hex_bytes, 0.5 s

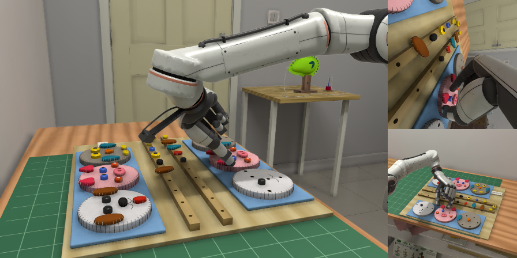R 71 267 747, 62 76 19, -31 1 95, 23, tips 21 36 177, 21 98 178, 9 62 105, -14 57 94, -30 55 84. Base. Camera 321, 0 26 96, 100 -1 0

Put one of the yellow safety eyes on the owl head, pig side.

80BAE16407459F7758D62800800800800800800800800800800800800800800800800800800
